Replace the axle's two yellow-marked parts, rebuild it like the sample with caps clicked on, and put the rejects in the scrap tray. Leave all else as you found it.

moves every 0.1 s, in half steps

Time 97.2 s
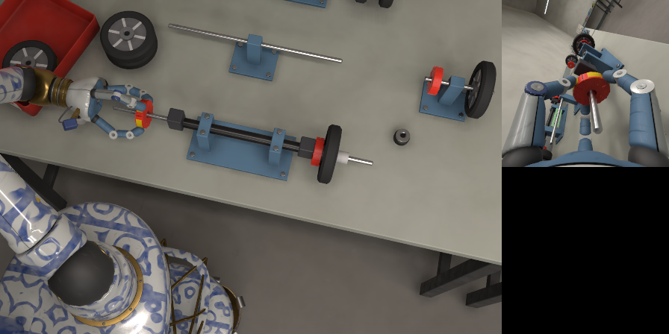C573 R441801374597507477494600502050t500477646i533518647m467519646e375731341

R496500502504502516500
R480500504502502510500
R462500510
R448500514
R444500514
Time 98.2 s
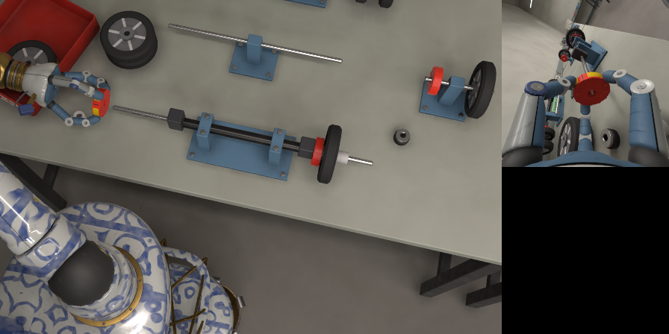C573 R418801381595518476483598505050t500477646i533519647m468519646e372733339

R464488538510504524500
R470488540512504530500
R472490540514506534500
R472492540514506534500
R472490542514504534500
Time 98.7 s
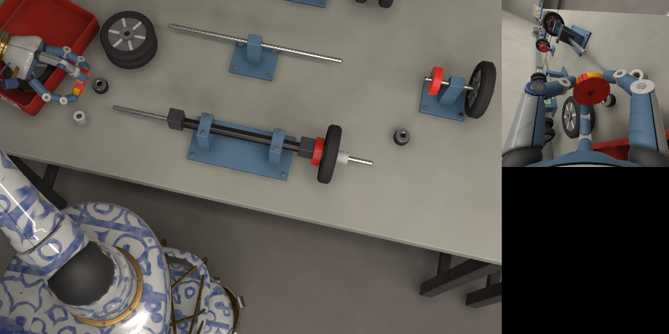C573 R408799392585546475457589516050t500477646i533519647m468519646e378728341

R472492542514504534500
R472492540514506534500
R472494540514506534500
R472494540514504534500
R472494542516504534500
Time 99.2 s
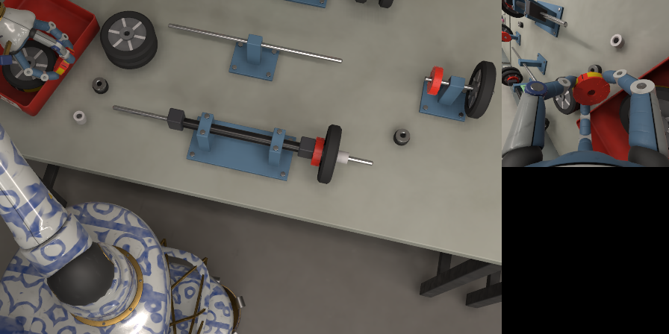C573 R401798402568570478436571528050t500477646i533519647m468519646e385725344

R472496540514506534500t500514494i476490491
R472498540514506534500
R472498540514504534500
R472498540514504534500i478489492m522490492
R472500540514506534500
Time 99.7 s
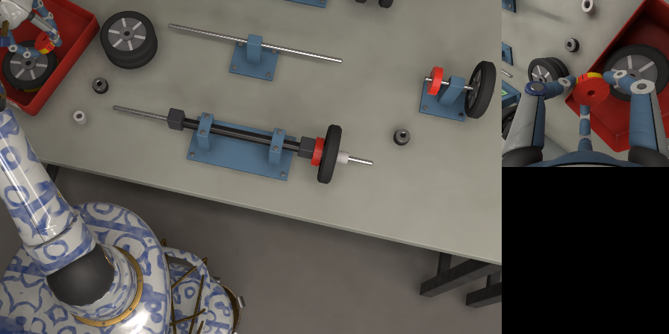C573 R392798413541590485419544539050t500477646i532519646m467518646e392723347

R472500540516506536500
R472502538516506536500
R470504538514506534500
R470506538514504532500
R470510538512504530500
